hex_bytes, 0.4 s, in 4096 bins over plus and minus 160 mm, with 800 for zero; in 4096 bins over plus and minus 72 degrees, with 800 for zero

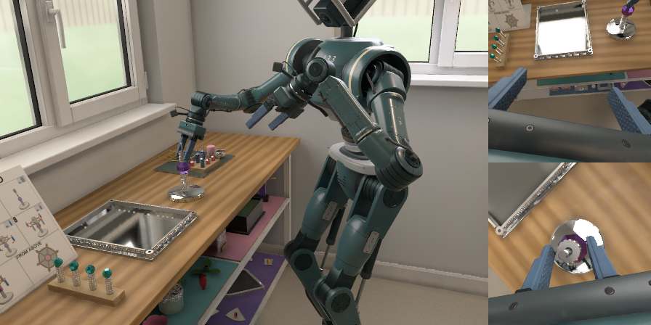R -237 504 1533, -36 89 -29, -60 2 80, 44. L 39 304 1170, -69 68 23, 53 27 80, 110. Base. Camera 660, -1 33 94, 100 3 0

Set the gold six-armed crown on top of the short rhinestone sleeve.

7DD8265C77E47F5821990800800800800800800000800800800
